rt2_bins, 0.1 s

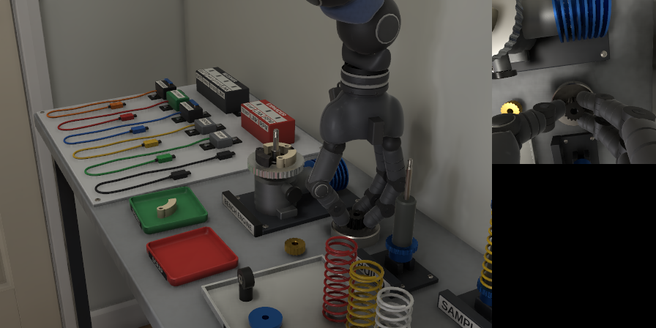R 670 197 39, 0 0 -100, 99 14 0, 13, tips 0 -21 176, 15 13 177, -15 16 178. Camera 421 -615 529, 11 89 -45, 99 -12 -1

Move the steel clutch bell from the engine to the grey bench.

0 128 128 128 128 128 128 255 128 121 131 128 133 130 128 134 131
